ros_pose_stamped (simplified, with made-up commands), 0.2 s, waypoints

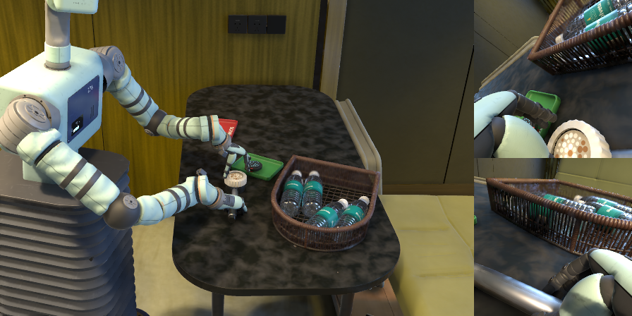R 492 147 18, -11 56 -82, 98 19 0, 19, tips 12 22 105, 16 53 105, 4 54 105. L 467 296 68, 0 1 -100, -68 -73 -1, 76, tips 14 7 104, 18 -81 107, 3 -83 106. Base. Camera 837 -1365 1041, -19 86 -48, 97 23 3
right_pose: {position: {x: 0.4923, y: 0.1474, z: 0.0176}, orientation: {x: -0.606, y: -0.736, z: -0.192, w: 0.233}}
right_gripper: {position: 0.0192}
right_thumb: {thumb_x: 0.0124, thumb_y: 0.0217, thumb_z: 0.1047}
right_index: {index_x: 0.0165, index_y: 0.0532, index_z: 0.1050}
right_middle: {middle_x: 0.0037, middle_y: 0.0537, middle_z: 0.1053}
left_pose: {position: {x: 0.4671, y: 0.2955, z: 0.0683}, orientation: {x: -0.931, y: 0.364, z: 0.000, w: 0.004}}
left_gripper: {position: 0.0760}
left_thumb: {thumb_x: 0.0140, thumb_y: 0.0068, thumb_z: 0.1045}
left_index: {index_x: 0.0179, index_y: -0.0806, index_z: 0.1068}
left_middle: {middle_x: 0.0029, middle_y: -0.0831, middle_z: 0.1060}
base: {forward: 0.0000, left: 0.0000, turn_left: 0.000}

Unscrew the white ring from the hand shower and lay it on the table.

right_pose: {position: {x: 0.4926, y: 0.1471, z: 0.0171}, orientation: {x: -0.608, y: -0.736, z: -0.190, w: 0.229}}
right_gripper: {position: 0.0051}
right_thumb: {thumb_x: 0.0132, thumb_y: 0.0437, thumb_z: 0.0977}
right_index: {index_x: 0.0168, index_y: 0.0369, index_z: 0.0991}
right_middle: {middle_x: 0.0039, middle_y: 0.0485, middle_z: 0.1031}
left_pose: {position: {x: 0.4669, y: 0.2958, z: 0.0688}, orientation: {x: -0.704, y: 0.710, z: 0.002, w: -0.003}}
left_gripper: {position: 0.0803}
left_thumb: {thumb_x: 0.0128, thumb_y: 0.0101, thumb_z: 0.1031}
left_index: {index_x: 0.0179, index_y: -0.0890, index_z: 0.1042}
left_middle: {middle_x: 0.0029, middle_y: -0.0901, middle_z: 0.1059}
base: {forward: 0.0003, left: 0.0003, turn_left: 0.000}
